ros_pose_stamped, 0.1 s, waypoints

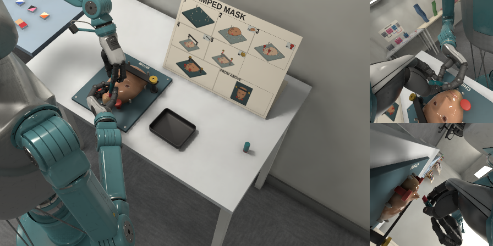R 350 -3 100, 92 37 -12, -38 93 0, 11, tips 16 33 124, 24 58 126, 6 59 126. L 368 0 141, -21 -5 -98, 5 100 -6, 15, tips 15 -29 125, 24 -58 126, 7 -59 125. Base. Camera -46 -733 1154, 38 38 -84, 72 -69 2
right_pose: {position: {x: 0.3500, y: -0.0030, z: 0.1004}, orientation: {x: -0.143, y: 0.735, z: 0.128, w: 0.650}}
right_gripper: {position: 0.0109}
right_thumb: {thumb_x: 0.0155, thumb_y: 0.0325, thumb_z: 0.1243}
right_index: {index_x: 0.0243, index_y: 0.0576, index_z: 0.1258}
right_middle: {middle_x: 0.0064, middle_y: 0.0592, middle_z: 0.1256}
left_pose: {position: {x: 0.3682, y: -0.0004, z: 0.1410}, orientation: {x: -0.027, y: -0.994, z: 0.028, w: 0.103}}
left_gripper: {position: 0.0145}
left_thumb: {thumb_x: 0.0153, thumb_y: -0.0291, thumb_z: 0.1245}
left_index: {index_x: 0.0239, index_y: -0.0577, index_z: 0.1260}
left_middle: {middle_x: 0.0068, middle_y: -0.0595, middle_z: 0.1250}
base: {forward: 0.0000, left: 0.0000, turn_left: 0.000}

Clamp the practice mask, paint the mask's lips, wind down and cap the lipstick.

right_pose: {position: {x: 0.3501, y: -0.0029, z: 0.1005}, orientation: {x: -0.142, y: 0.739, z: 0.128, w: 0.646}}
right_gripper: {position: 0.0079}
right_thumb: {thumb_x: 0.0155, thumb_y: 0.0338, thumb_z: 0.1244}
right_index: {index_x: 0.0231, index_y: 0.0557, index_z: 0.1246}
right_middle: {middle_x: 0.0060, middle_y: 0.0571, middle_z: 0.1245}
left_pose: {position: {x: 0.3678, y: -0.0001, z: 0.1409}, orientation: {x: -0.027, y: -0.994, z: 0.028, w: 0.103}}
left_gripper: {position: 0.0081}
left_thumb: {thumb_x: 0.0153, thumb_y: -0.0342, thumb_z: 0.1235}
left_index: {index_x: 0.0239, index_y: -0.0531, index_z: 0.1250}
left_middle: {middle_x: 0.0068, middle_y: -0.0578, middle_z: 0.1248}
base: {forward: -0.0001, left: 0.0003, turn_left: 0.000}
